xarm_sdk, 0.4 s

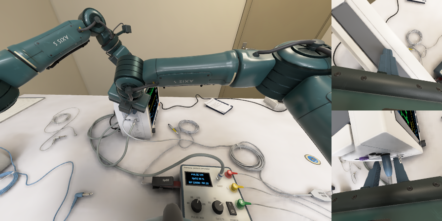R 467 156 185, 53 32 -78, -2 -92 -40, 30. L 620 153 278, 37 -46 -81, -80 -59 -3, 0. Base. Camera 116 4 422, 82 4 -56, 5 -100 0
right.set_servo_cartesian([467.4, 156.4, 184.8, -153.1, -28.8, -15.2])
right.set_gripper_position(235)
left.set_servo_cartesian([620.4, 152.7, 277.5, -177.9, -36.2, -54.7])
left.set_gripper_position(0)
base.move(0.0, 0.0, 0.0)

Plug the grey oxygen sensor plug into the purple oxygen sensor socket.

right.set_servo_cartesian([454.4, 113.1, 225.8, -158.9, -29.4, -7.2])
left.set_servo_cartesian([620.8, 152.5, 259.7, -178.9, -34.2, -54.3])
base.move(0.1, 0.1, 0.0)
